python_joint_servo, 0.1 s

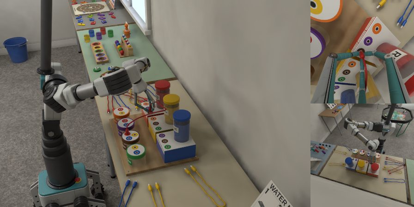R joints -44 140 59 114 -87 66 -113, 560 -110 127, 32 1 -95, 94 7 32, 17, tips 0 -16 199, 12 7 199, -13 7 199. Torso joints 201. Base. Camera 163 -1726 1224, 22 81 -54, 96 -28 -3
arm.servo_j([-0.763, 2.444, 1.033, 1.998, -1.517, 1.156, -1.980])
arm.gripper.move(0.017)
arm.move_thumb(0.000, -0.016, 0.199)
arm.move_index(0.012, 0.007, 0.199)
arm.move_middle(-0.013, 0.007, 0.199)
torso.move(0.201)
base.move(0.000, 0.000, 0.000)

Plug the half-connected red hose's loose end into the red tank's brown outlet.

arm.servo_j([-0.831, 2.501, 1.061, 1.751, -1.229, 1.314, -2.246])
arm.gripper.move(0.027)
arm.move_thumb(0.000, -0.019, 0.200)
arm.move_index(0.017, 0.009, 0.200)
arm.move_middle(-0.017, 0.009, 0.199)
torso.move(0.202)
